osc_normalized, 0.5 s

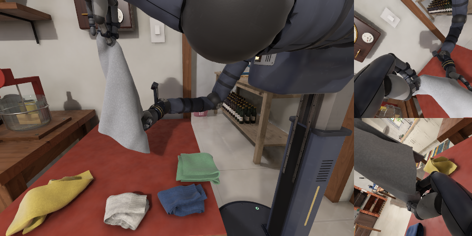R 519 82 956, -27 96 -4, 95 27 -13, 2, tips 16 40 122, 21 56 124, 4 58 124, -13 56 121, -28 58 109. L 576 101 1207, 12 -27 -95, 22 94 -24, 0, tips 20 -44 122, 21 -59 126, 4 -56 125, -12 -52 121, -28 -53 109. Base. Camera 417 548 1161, -1 -94 -35, -100 2 -3

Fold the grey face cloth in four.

[0.000, 0.000, 0.000, 0.000, 0.000, 0.000, 1.00, 0.001, 0.011, -0.001, 0.002, -0.014, -0.003, 0.000, -0.010, -0.003, 0.000, -0.015, 0.001, -0.004, -0.017, 0.000, 0.000, 0.000, 0.000, 0.000, 0.000, 0.000, 1.00, 0.000, 0.000, 0.000, 0.000, 0.000, 0.000, 0.000, 0.000, 0.000, 0.000, 0.000, 0.000, 0.000, 0.000, 0.000, 0.000, 0.000, 0.000]
